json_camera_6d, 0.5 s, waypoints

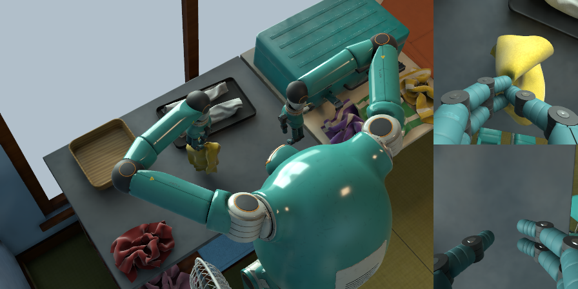R 251 -35 1880, -1 55 84, 52 72 -47, 24, tips 0 -21 145, 12 21 147, -12 20 147. L -55 -4 1761, -1 49 87, 69 -63 36, 0, tips 0 7 145, 12 -2 146, -12 -3 147. Base. Camera 2466, 2 -52 -85
{"right": {"position": [0.251, -0.035, 1.880], "rotation": [0.857, -0.426, 0.289, 0.515, 0.718, -0.467], "gripper": 0.024, "thumb": [0.000, -0.021, 0.145], "index": [0.012, 0.021, 0.147], "middle": [-0.012, 0.020, 0.147]}, "left": {"position": [-0.055, -0.004, 1.761], "rotation": [-0.724, -0.602, 0.337, 0.690, -0.627, 0.362], "gripper": 0.000, "thumb": [0.000, 0.007, 0.145], "index": [0.012, -0.002, 0.146], "middle": [-0.012, -0.003, 0.147]}, "base": [0.000, 0.000, 0.000]}

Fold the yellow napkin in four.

{"right": {"position": [0.252, -0.035, 1.880], "rotation": [0.866, -0.414, 0.280, 0.499, 0.726, -0.472], "gripper": 0.025, "thumb": [0.000, -0.021, 0.145], "index": [0.012, 0.021, 0.147], "middle": [-0.012, 0.021, 0.147]}, "left": {"position": [-0.111, 0.009, 1.737], "rotation": [-0.895, -0.397, 0.203, 0.446, -0.789, 0.422], "gripper": 0.000, "thumb": [0.000, -0.019, 0.130], "index": [0.012, 0.018, 0.135], "middle": [-0.012, 0.018, 0.135]}, "base": [0.000, 0.000, 0.000]}
